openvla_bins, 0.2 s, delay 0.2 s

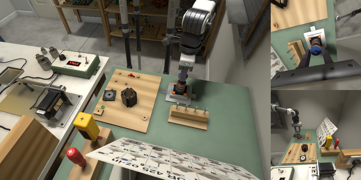R 193 -63 651, 7 62 78, 28 -76 58, 37. Base. Camera 612, -7 -62 -78

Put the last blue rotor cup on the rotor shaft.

128 131 132 128 128 128 77 128 128 128
